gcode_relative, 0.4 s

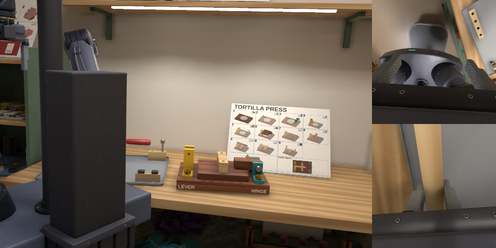R 464 -495 92, 1 0 -100, -60 80 -1, 29. L 304 -53 404, 0 0 -100, 0 -100 0, 110. Base. Camera -739 433 436, 59 -78 -17, -79 -61 4

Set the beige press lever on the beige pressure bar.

T1 G91 G1 X-67.7 Y-13.3 Z62.0 A-0.1 B0.0 C-0.2 S0.3
